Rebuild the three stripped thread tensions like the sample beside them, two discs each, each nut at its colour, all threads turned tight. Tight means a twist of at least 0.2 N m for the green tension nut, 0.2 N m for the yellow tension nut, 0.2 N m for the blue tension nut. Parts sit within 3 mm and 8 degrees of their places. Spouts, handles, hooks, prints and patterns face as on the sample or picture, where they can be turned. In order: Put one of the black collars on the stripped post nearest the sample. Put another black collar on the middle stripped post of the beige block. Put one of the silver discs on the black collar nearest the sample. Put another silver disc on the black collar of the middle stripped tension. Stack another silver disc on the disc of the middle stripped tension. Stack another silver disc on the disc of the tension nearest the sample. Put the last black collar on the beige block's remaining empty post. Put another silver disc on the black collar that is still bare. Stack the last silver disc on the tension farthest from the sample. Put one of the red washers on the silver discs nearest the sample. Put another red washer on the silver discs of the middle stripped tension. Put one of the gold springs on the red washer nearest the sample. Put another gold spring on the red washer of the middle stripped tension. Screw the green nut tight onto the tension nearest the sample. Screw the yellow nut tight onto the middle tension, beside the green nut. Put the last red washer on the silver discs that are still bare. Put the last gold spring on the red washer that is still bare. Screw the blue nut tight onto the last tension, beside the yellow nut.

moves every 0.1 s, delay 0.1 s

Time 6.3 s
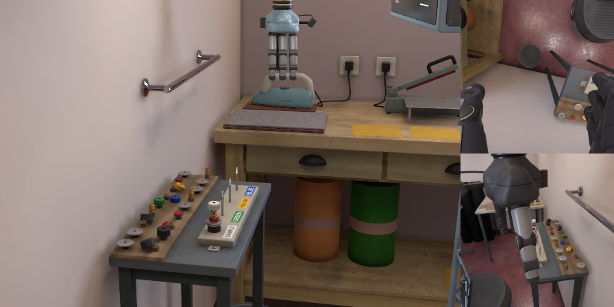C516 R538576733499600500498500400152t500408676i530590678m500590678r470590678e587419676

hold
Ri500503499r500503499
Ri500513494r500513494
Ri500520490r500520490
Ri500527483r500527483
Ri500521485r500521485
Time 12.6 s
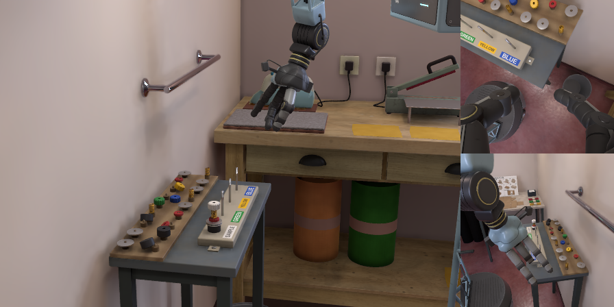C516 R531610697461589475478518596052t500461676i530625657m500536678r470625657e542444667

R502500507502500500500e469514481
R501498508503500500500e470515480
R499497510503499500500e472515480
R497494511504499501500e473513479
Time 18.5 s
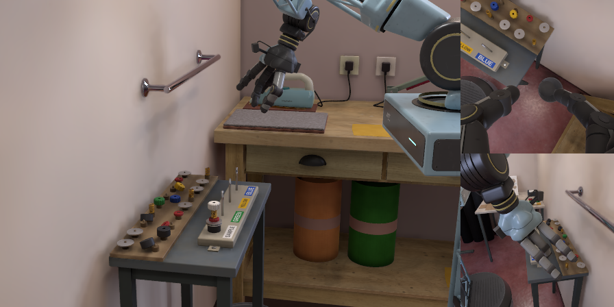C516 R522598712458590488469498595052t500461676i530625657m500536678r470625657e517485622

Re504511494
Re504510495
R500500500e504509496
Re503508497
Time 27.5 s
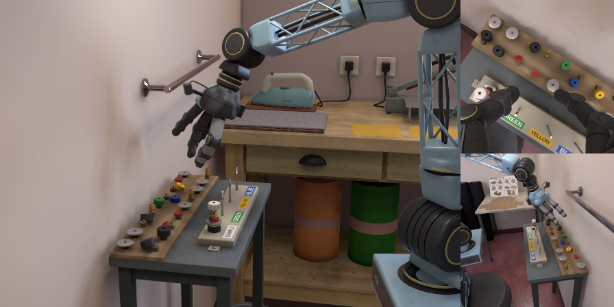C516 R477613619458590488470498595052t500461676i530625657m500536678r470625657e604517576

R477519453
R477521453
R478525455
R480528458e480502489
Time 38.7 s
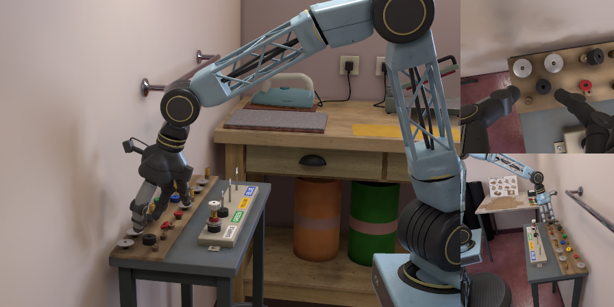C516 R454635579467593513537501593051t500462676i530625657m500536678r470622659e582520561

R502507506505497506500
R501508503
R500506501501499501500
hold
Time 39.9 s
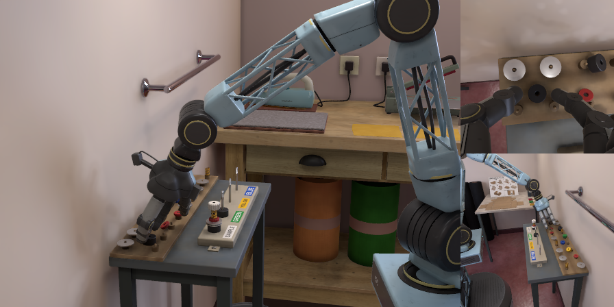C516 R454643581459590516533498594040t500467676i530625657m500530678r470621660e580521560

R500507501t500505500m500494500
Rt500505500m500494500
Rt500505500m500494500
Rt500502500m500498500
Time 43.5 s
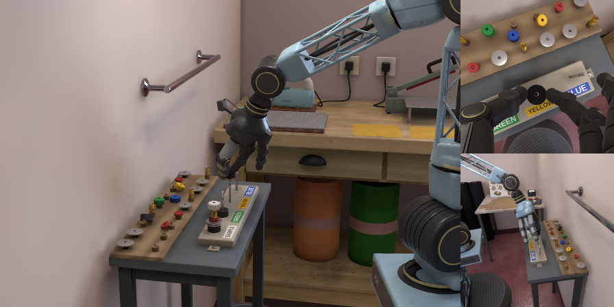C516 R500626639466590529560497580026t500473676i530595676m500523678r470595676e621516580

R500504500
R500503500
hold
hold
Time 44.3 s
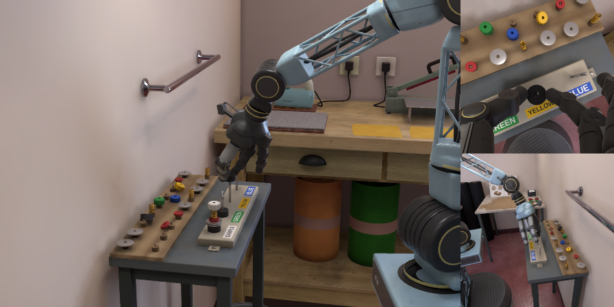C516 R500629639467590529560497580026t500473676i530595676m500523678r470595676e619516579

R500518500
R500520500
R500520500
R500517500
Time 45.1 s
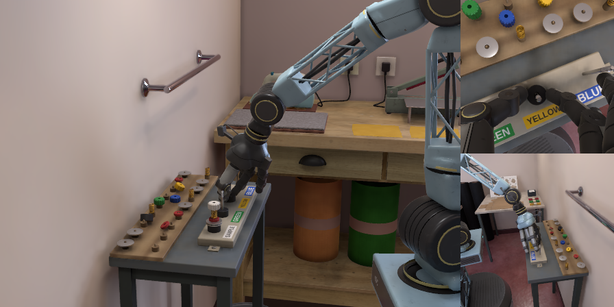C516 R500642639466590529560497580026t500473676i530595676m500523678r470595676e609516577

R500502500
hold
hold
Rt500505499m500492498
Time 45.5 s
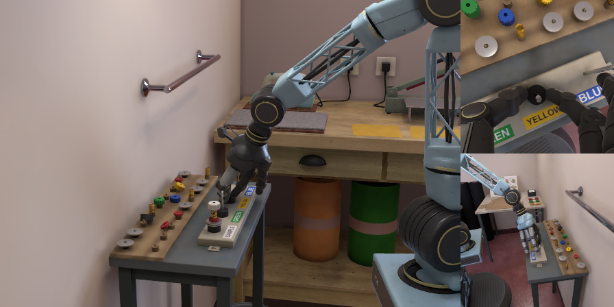C516 R500643639466590529560497580026t500474676i530595676m500523678r470595676e609516577

R500500500500499500500t500499500m500499500
R500500500500498500500m500501500
R500500500500498500500
R500499500500498500500t500499500
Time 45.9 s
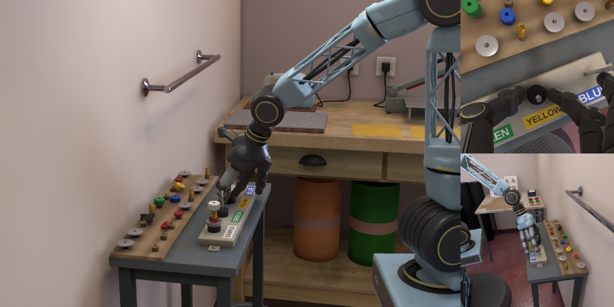C516 R500643639466590528558497581030t500472676i530595676m500525679r470595676e609516577

R500497500m500501500
R500492500500499500500t500495499i500502499m500505499r500502499
R497486500499499500500t500495499i500514493m500506499r500515491
R484481497498499498500t500497500i500520489r500518489
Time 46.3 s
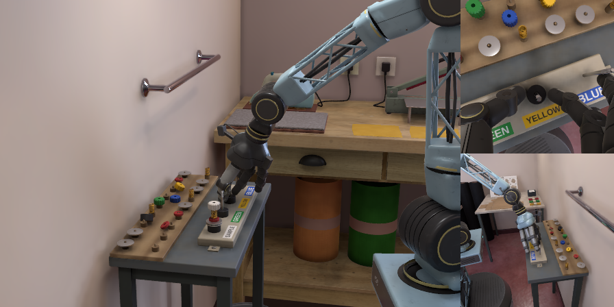C516 R499640639465590527557497582037t500468676i530599674m500528678r470599674e611516578

R468479494496500496500i500516490m500502500r500519488
R453484490495500495500i500515489r500516489
R449490489494499495500i500511491
R451497490495499495500r500506495
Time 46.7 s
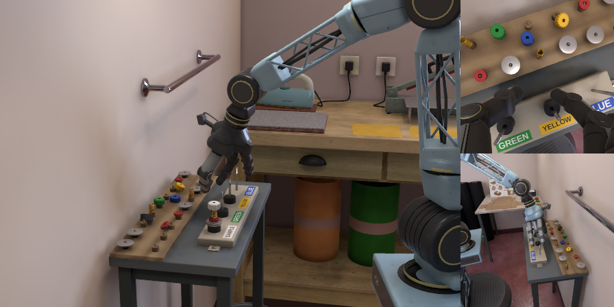C516 R484633636471593521556499583040t500467676i530621660m500530678r470621660e595517573

R458502492495499496500i500504497r500503497
R473506495497499497500
R487508498498500499500
R497506499r500501499
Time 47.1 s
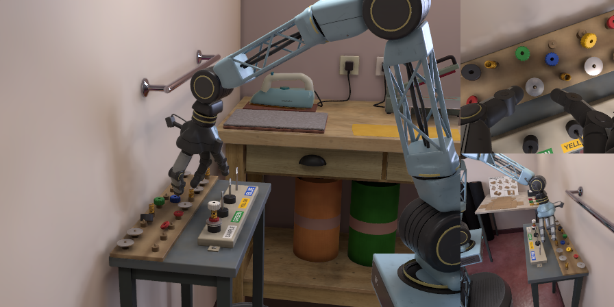C516 R471635634476596517556500583040t500467676i530625657m500530678r470624657e579520570

hold
hold
hold
R500506500t500504500m500497500
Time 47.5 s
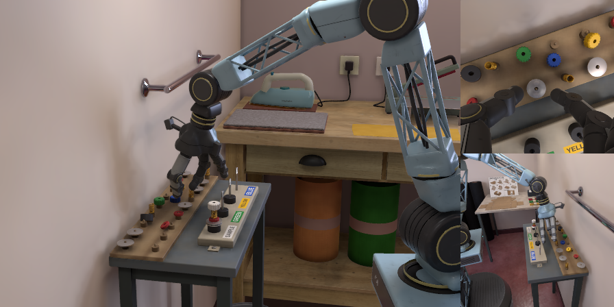C516 R471636633475595516556500583040t500467676i530625657m500530678r470624657e579521570

R500513500t500505500m500495500
R500518500t500505500
R500516500t500505500m500495500
R500511500t500505500m500495500
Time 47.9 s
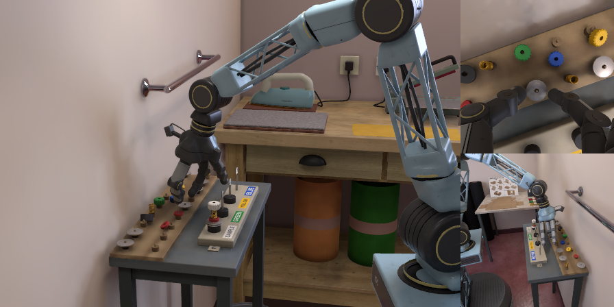C516 R471641633475596516556500583029t500473676i530625657m500525678r470625657e576521570

R500506500t500505500m500495500
Rt500505500m500495500
Rt500505500m500495500
R500500500t500505500m500495500
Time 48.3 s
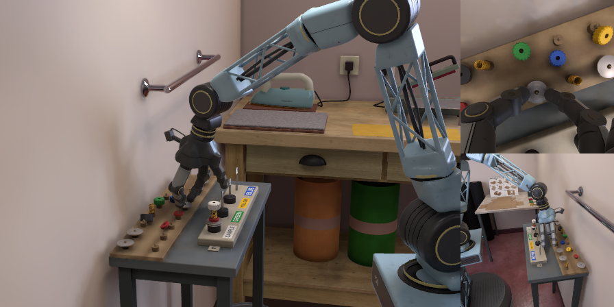C516 R471643633475595516556500583018t500478676i530625657m500519678r470625657e575522570

Rt500505500m500495500
Rt500505500m500499500
Rt500502500
Rt500504498i500499501m500493497r500499501
Rt500507497i500496504m500486495r500494505
Rt500510496i500491507m500481493r500493506
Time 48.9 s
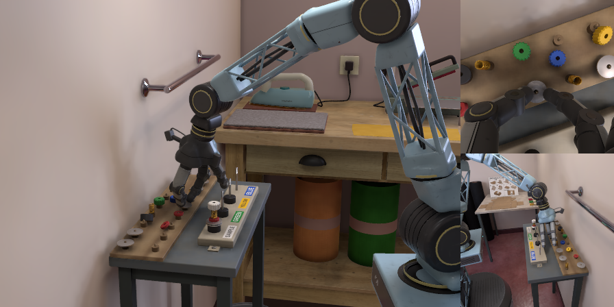C516 R471643633475595516556500583014t500482676i530624658m500519679r470624657e575522570

Ri500491507r500492506
R500499500i500492506r500492506
R500496500i500492505r500492506
R500491500t500509496i500492505m500484493r500492505
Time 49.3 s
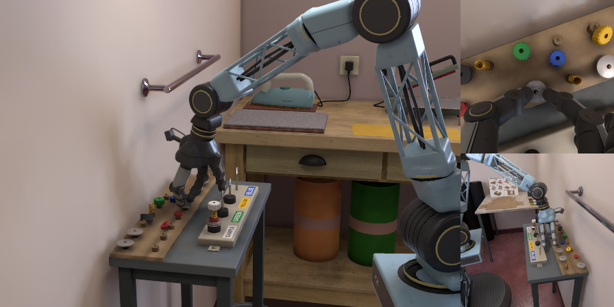C516 R471643633475595516556500583013t500482676i530614666m500518679r470614665e576522570

R502481499t500506498i500492505m500489496r500492505
R505468497t500505498i500492505m500491497r500492505
R513461491i500492505r500492504
R522463484500501500500m500490496r500493504
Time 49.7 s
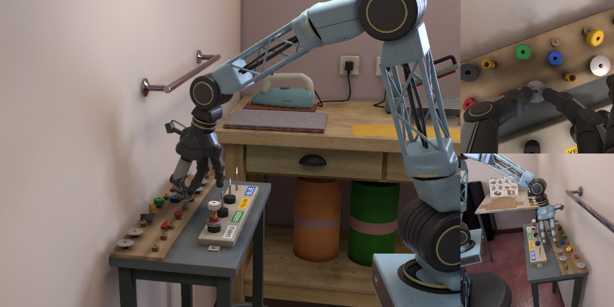C516 R473633633475595517556500583013t500481676i530604672m500518679r470604671e584519571

R532471479t500507497i500496502m500489495r500494503
R537479475500502500500t500508497m500487495r500496502
R538489474t500509496i500498501m500486494r500496502
R535497475500502499500t500510496i500497501m500484494
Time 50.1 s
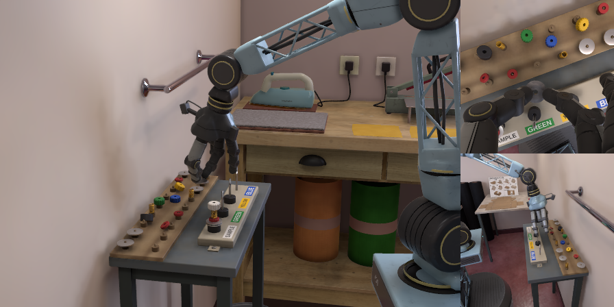C516 R485623623475595517557500582013t500481676i530598675m500518678r470597675e607516576

R527502481t500511496m500482493
R518505488
R509506494i500499500
Rt500508497i500499500m500487495r500499500
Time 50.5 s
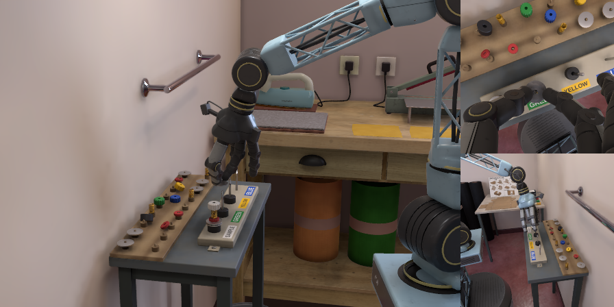C516 R495623617475595518559500581013t500481676i530595676m500518679r470595676e617516579

Rt500505498m500492497
Ri500502499r500502499
Ri500504498r500504498
Ri500504498r500504498
R500502500
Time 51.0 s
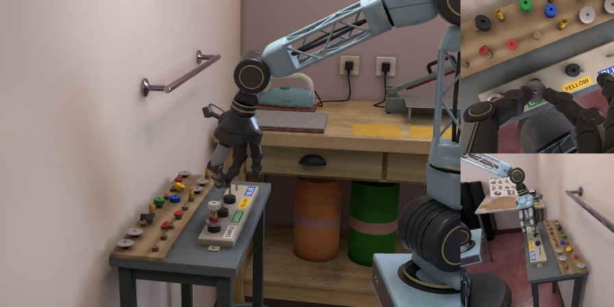C516 R496624617476595517558500581013t500481676i530597675m500518679r470597675e617516579

R500504500
R500505500i500502500r500502499
R500505500
R500504500
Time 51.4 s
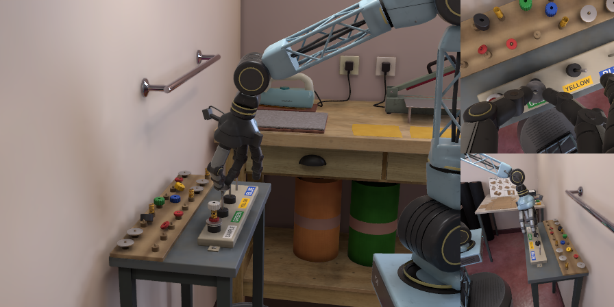C516 R496626617476595517558500581013t500481676i530600674m500518679r470599674e616516579

R500504500
R500503500
R500503500
hold
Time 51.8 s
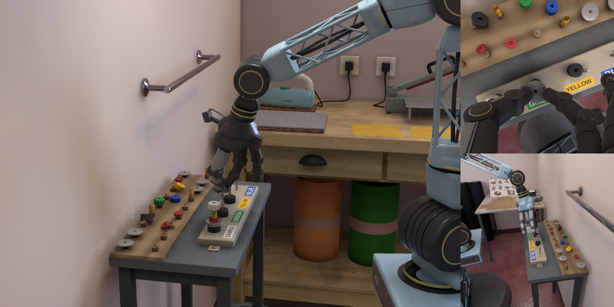C516 R496627616476595517558500581013t500481676i530600674m500518679r470600674e615516578

hold
hold
R500506500
R500512500
R500517501
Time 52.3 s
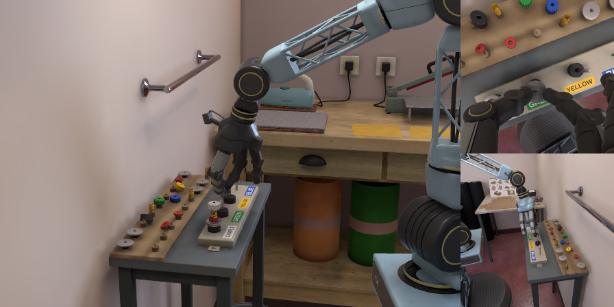C516 R496630616476596517558500581013t500481676i530600674m500518679r470600674e614516578

R500517501
R500516500
R500515500
R500511500
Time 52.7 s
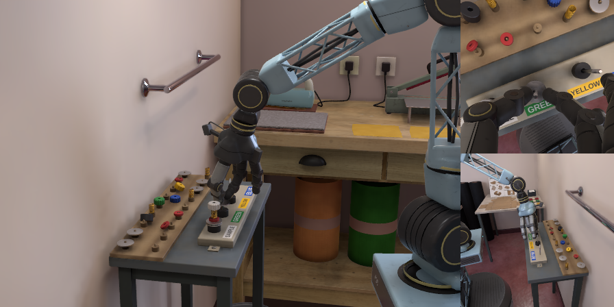C516 R495636617476596517558500581013t500481676i530600674m500518679r470600674e610516577

R501508501
R501504500
hold
hold
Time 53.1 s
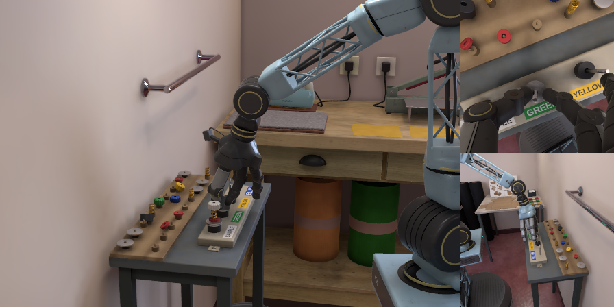C516 R496639617476595517558500581013t500481676i530600674m500518679r470600674e609516576

hold
Rt500504498i500502498m500493497r500503499
R499500500500499500500t500498499i500512493m500500498r500511494
Rt500491500i500516490m500508500r500519488
R500500500500498500500t500489500i500516489m500511500r500519487
R501499500i500514489r500514490
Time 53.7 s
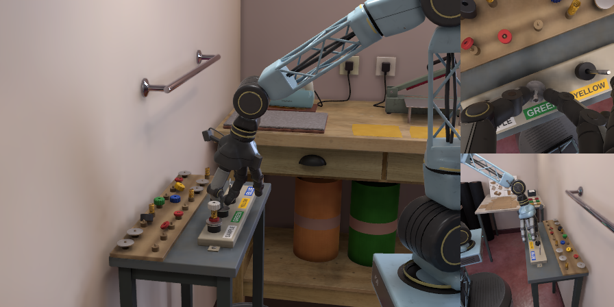C516 R495639617476595517557500582026t500475676i530615665m500524678r470618663e609516576

R501497500500498500500i500510492r500507494
R500493500t500498500
R499487502r500502498
R496480509500501500500r500504497
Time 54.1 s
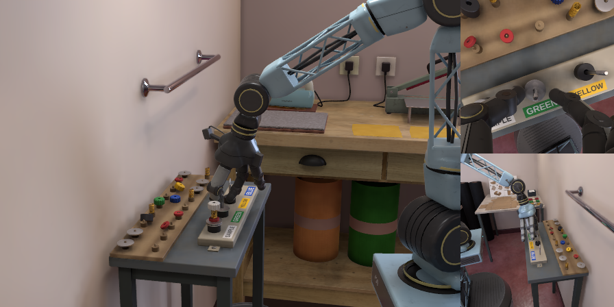C516 R495636617475595517556500583035t500470676i530625657m500528678r470622660e611516577

R493477519
R488481531500502500500r500502498
R485489539500502500500
R482494544500503500500
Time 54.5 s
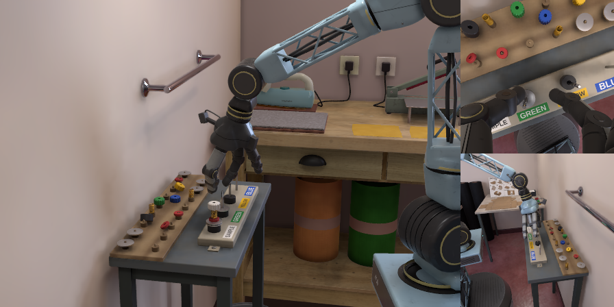C516 R491628628476596517558500582035t500470676i530625657m500528678r470625656e606516576

R482496546
R483498546500503501500e457506492
R483501545500503501500
R482503544501503501500
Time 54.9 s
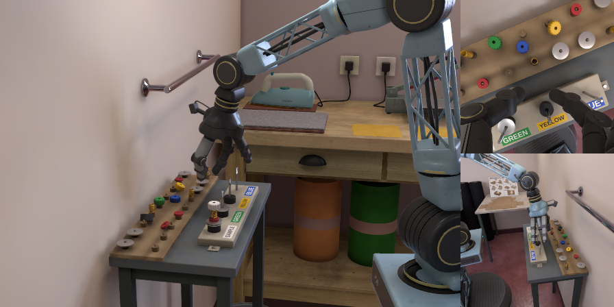C516 R484628646476596517561501580035t500470676i530625657m500528678r470625657e588518573

R483507545501503500500
R486512539
R489517530
R494516517501501501500
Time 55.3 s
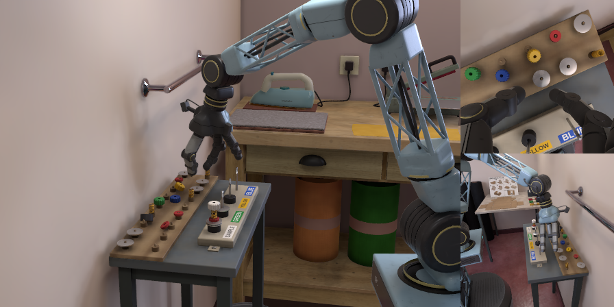C516 R478632662477596518563500578035t500470676i530625657m500528678r470625657e571523575

R497513507
R500507500
hold
hold
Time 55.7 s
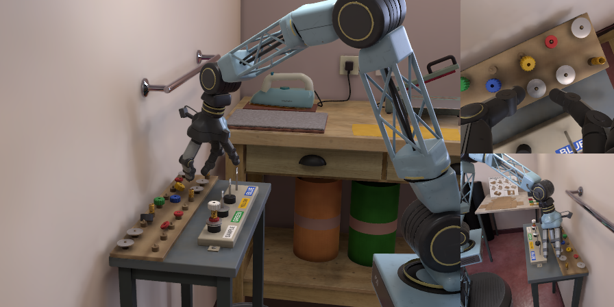C516 R478636664477595519563500577035t500470676i530625657m500528678r470625657e568524575

R500499500
hold
R500503500t500504500m500497500
R500510501t500505500m500496500
R499515501t500505500m500496500
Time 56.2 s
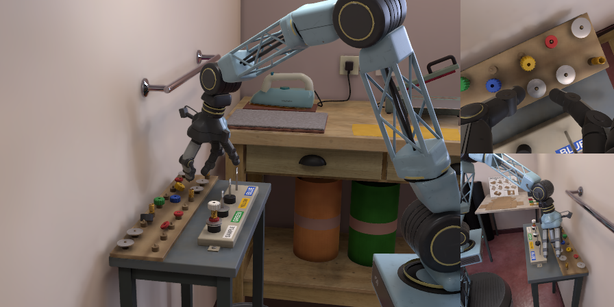C516 R478636664477595519563500577032t500471676i530625657m500527678r470625657e568525575

R499517501t500505500m500496500
R499513500t500505500m500496500
R500509500t500505500m500496500
Rt500505500m500496500
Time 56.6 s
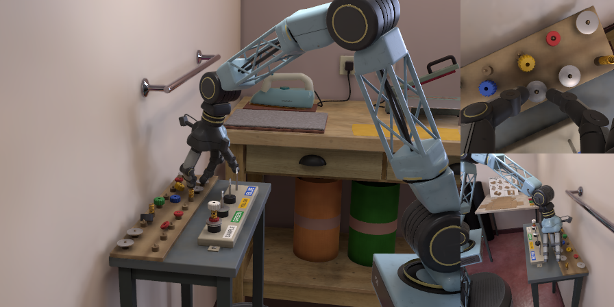C516 R477642664477595519563500577022t500477676i530625657m500522678r470625657e565526576

Rt500505500m500496500
R500500500t500505500m500496500
Rt500505500m500496500
Rt500502499m500496499r500499501
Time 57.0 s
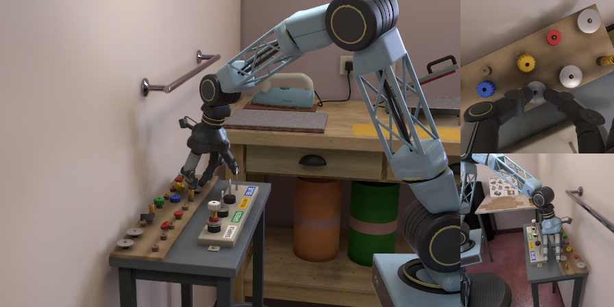C516 R477643664477595519563500577014t500482676i530625657m500519679r470625657e565526576

Rt500506497i500497503m500490496r500495505
Rt500509495i500492506m500484493r500493506
Rt500510495i500491508m500483493r500493506
Ri500492506r500492506
R500498500i500492506r500492506
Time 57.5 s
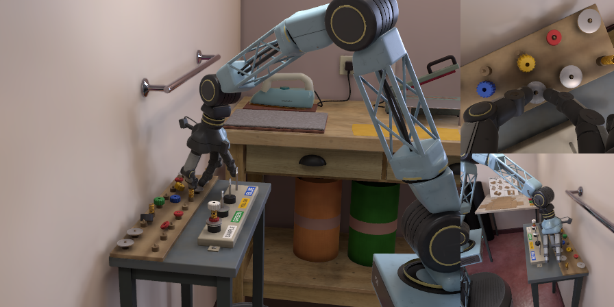C516 R477643664477595519563500577014t500482676i530617663m500519678r470618663e565526576

R500493500i500492506r500492506
R501486499i500492505r500492505
R506475494i500493504r500493505
R512467487
